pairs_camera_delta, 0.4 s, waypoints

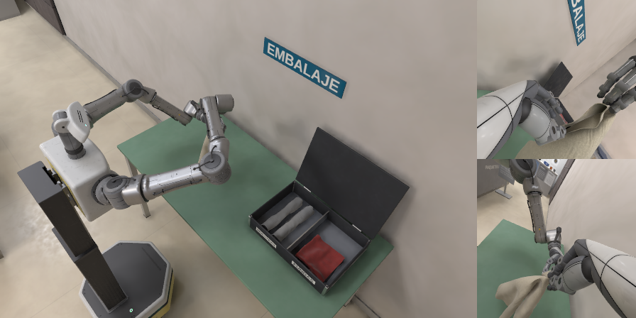R -121 -177 1726, -2 67 75, -37 -70 61, 0, tips 18 47 134, 26 56 136, 7 48 134, -11 51 131. L -115 -144 1841, 18 79 -58, -98 12 -14, 24, tips 15 -30 134, 25 -71 136, 7 -71 136, -11 -71 131. Base. Camera 1603, 2 -67 -75

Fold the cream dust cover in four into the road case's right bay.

R: position x=+0 y=+0 z=+0 thumb thumb_x=+3 thumb_y=+25 thumb_z=-12 index index_x=-5 index_y=-19 index_z=-8 middle middle_x=-1 middle_y=-6 middle_z=-3 ring ring_x=+0 ring_y=+1 ring_z=+0 | L: position x=+13 y=+12 z=-11 rotation rx=+0.1 ry=-0.1 rz=+0.0 grip=-1 thumb thumb_x=+0 thumb_y=+0 thumb_z=-1 index index_x=+0 index_y=+0 index_z=+0 middle middle_x=+0 middle_y=+0 middle_z=+0 | base forward=+0 left=+0 turn_left=+0.0
